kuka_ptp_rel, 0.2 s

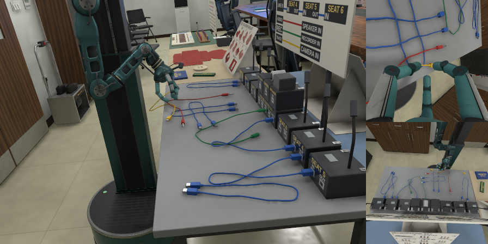R joints -120 -11 134 -18 -91 138, 66 284 78, 60 25 -76, 69 -64 33, 30, tips 0 -24 152, 20 12 152, -20 12 153. Torso joints 648. Base. Camera 1254 387 508, -90 -5 -43, -1 99 -10

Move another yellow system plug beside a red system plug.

PTP_REL {A1 1.73, A2 0.17, A3 -1.92, A4 -3.69, A5 -0.18, A6 5.23}
